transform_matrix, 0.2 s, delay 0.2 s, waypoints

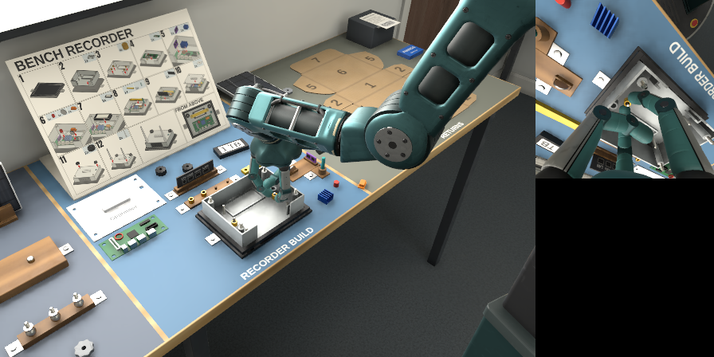R 415 121 831, -2 -2 -100, -44 90 0, 21, tips 0 28 107, 13 7 153, -12 7 152. Base. Camera -226 462 1486, 68 -34 -65, -44 -90 1
matrix: -0.899 -0.438 -0.025 0.415 -0.438 0.899 -0.017 0.121 0.030 -0.004 -1.000 0.831; gripper: 0.021; thumb: 0.000 0.028 0.107; index: 0.013 0.007 0.153; middle: -0.012 0.007 0.152
base: 0.000 0.000 0.000

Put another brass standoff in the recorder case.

matrix: -0.898 -0.440 -0.026 0.415 -0.440 0.898 -0.004 0.121 0.026 0.008 -1.000 0.831; gripper: 0.023; thumb: 0.000 0.029 0.105; index: 0.015 0.008 0.153; middle: -0.014 0.008 0.152
